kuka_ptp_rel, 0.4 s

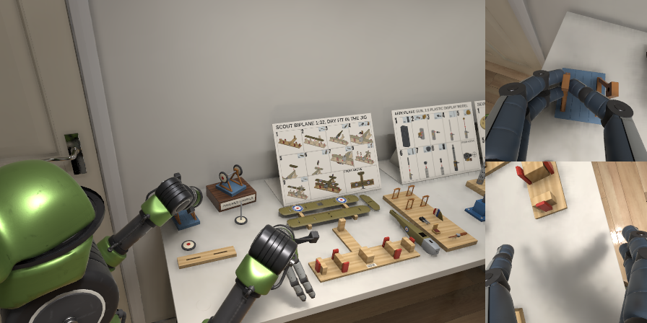R joints 24 10 129 32 -86 125, 563 -380 84, 45 -24 -86, -77 -60 -23, 126, tips 0 -75 146, 12 74 147, -12 74 147. L joints -33 24 100 -37 -81 158, 626 63 63, 30 64 -71, 88 -47 -5, 2, tips 0 10 145, 12 -10 146, -12 -8 146. Torso joints 449. Base. Camera -68 -562 728, 77 43 -47, 49 -87 2

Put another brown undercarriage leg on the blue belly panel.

L: GRIP(10.4)
L: SET_thumb({thumb_x 0.0, thumb_y 13.5, thumb_z 2.7})
L: SET_index({index_x 0.0, index_y -13.4, index_z 2.7})
L: SET_middle({middle_x 0.0, middle_y -13.3, middle_z 2.6})
